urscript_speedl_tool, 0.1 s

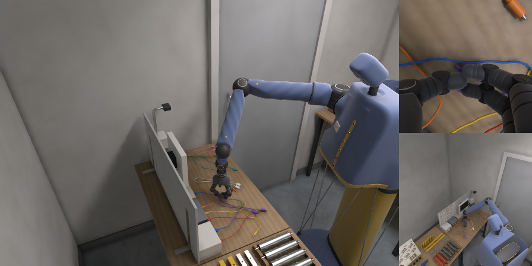R 100 1353 1285, 1 100 -2, 96 -2 -26, 0, tips 0 -9 159, 15 5 160, -15 5 160. Base. Camera 1389, -2 56 83, 100 3 0

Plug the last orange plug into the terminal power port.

speedl(in_tool([-0.005, -0.043, 0.053, 0.00, 0.00, 0.00]), a=5)
rq_move(255)
set_thumb([0.000, 0.000, 0.000])
set_index([0.000, 0.000, 0.000])
set_middle([0.000, 0.000, 0.000])
set_base([0.000, 0.000, 0.00])
